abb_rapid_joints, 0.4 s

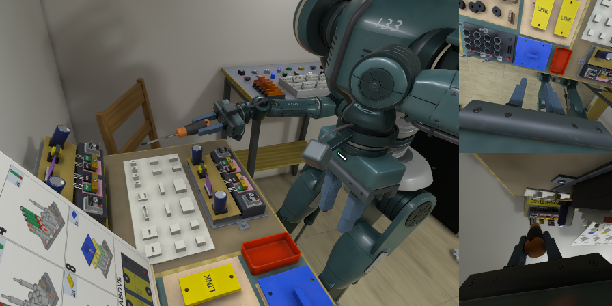R joints -34 1 6 128 -117 17 -77, 397 -225 97, 98 17 -9, -19 93 -30, 32. L joints 94 73 -86 132 -83 96 -121, 328 275 216, 0 0 -100, 0 -100 0, 34. Torso joints 428. Base. Camera 609 520 534, -32 -76 -56, -94 35 6
T_ROB_R: MoveAbsJ [-34.0,1.0,6.4,127.6,-116.7,16.9,-76.6], vmax, fine, tool0;
T_ROB_R: g_MoveTo 32.4;
T_ROB_L: MoveAbsJ [94.3,73.2,-85.5,131.9,-83.3,95.7,-120.7], vmax, fine, tool0;
T_ROB_L: g_MoveTo 34.5;
Set_torso [428.0];
Set_base [0.0,0.0,0.0];

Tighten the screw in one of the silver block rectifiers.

T_ROB_R: MoveAbsJ [-26.1,6.9,9.6,131.0,-123.7,34.0,-72.5], vmax, fine, tool0;
T_ROB_R: g_MoveTo 19.8;
T_ROB_L: MoveAbsJ [94.2,73.2,-85.6,131.9,-83.4,95.6,-120.7], vmax, fine, tool0;
Set_base [-0.2,-0.1,0.0];
